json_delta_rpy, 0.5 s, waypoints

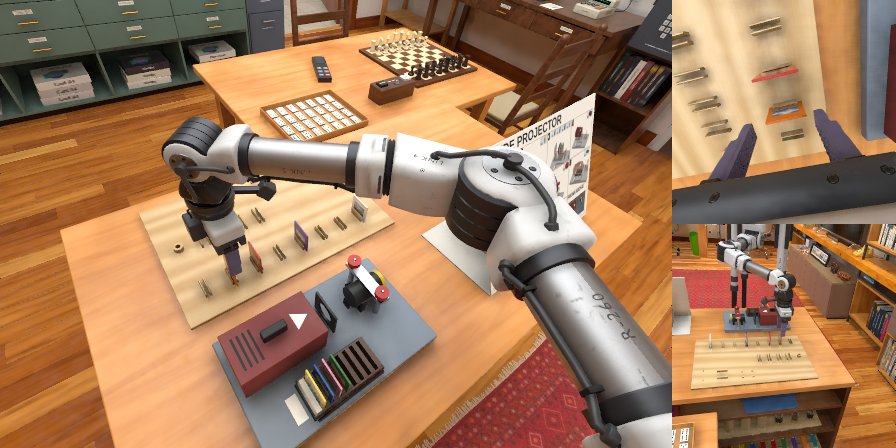R 786 260 81, 0 -1 -100, -94 -35 0, 66. Base. Camera 402 205 578, 62 -24 -75, -26 -96 9

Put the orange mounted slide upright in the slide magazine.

{"arm": {"position": {"x": -2.4, "y": -0.3, "z": -30.1}, "rotation": {"roll": 0.5, "pitch": 0.1, "yaw": 0.0}}, "base": {"forward": 0.1, "left": 0.1, "turn_left": 0.0}}
